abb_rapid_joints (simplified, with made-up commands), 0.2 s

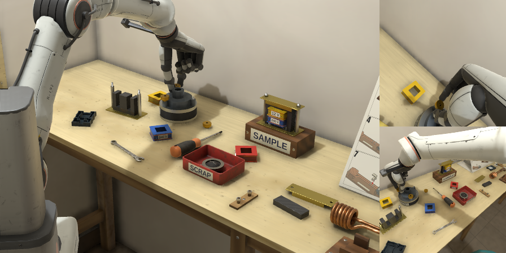R joints 31 31 78 -16 39 0, 714 -376 88, 1 0 -100, 80 -60 1, 11, tips 21 43 176, 22 89 179, 9 61 105, -14 58 94, -31 56 85. Torso joints 371. Base. Camera -1066 -263 799, 90 -8 -43, -8 -100 1
MoveAbsJ [30.6,30.7,78.4,-15.9,38.9,0.1], v10, fine, tool0;
g_MoveTo 10.7;
Set_thumb [21.2,43.2,176.3];
Set_index [21.6,88.9,178.6];
Set_middle [9.2,61.4,105.2];
Set_ring [-14.2,57.7,93.7];
Set_little [-30.8,55.9,84.6];
Set_torso [370.8];
Set_base [0.0,0.0,0.0];

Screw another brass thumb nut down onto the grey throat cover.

MoveAbsJ [30.6,30.8,78.3,-16.6,39.1,0.9], v20, fine, tool0;
g_MoveTo 6.4;
Set_thumb [21.3,46.2,176.3];
Set_index [21.6,87.9,177.6];
Set_middle [9.0,61.7,105.1];
Set_ring [-14.3,57.6,93.8];
Set_little [-30.2,56.0,83.9];
Set_base [0.0,-0.1,0.0];
